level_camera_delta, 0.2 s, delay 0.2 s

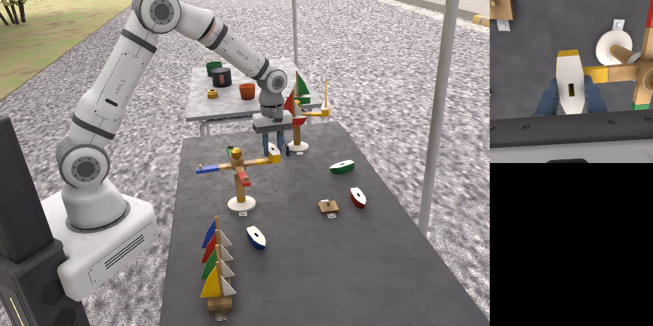R 37 566 1168, -4 100 0, -98 -4 -22, 31. Base. Camera 737, -4 46 89, 100 9 0

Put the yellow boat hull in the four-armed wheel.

R499514499499500502469 B500500500
